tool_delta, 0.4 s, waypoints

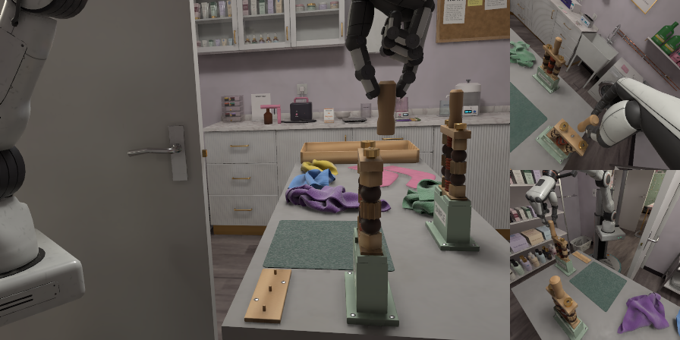R 208 18 696, -2 100 -1, 100 2 3, 9, tips 21 45 176, 22 88 178, 9 64 90, -15 60 80, -31 59 72. Base. Camera 1187, -1 20 98, 100 5 0

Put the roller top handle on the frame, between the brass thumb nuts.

R500500508499500500491t501513497i502487497m500500500r500500500l501500500 B499500500
